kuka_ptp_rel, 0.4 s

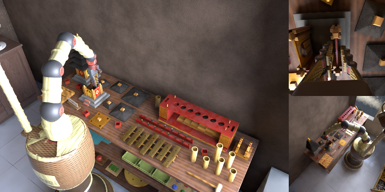R joints -12 34 31 75 0 39 -65, 663 138 125, 0 0 -100, 98 -22 0, 19. Torso joints 244. Base. Camera -657 -854 1422, 68 29 -67, 37 -93 -2

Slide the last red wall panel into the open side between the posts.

PTP_REL {A1 0.02, A2 -0.59, A3 -0.23, A4 0.23, A5 -0.03, A6 0.63, A7 0.01}
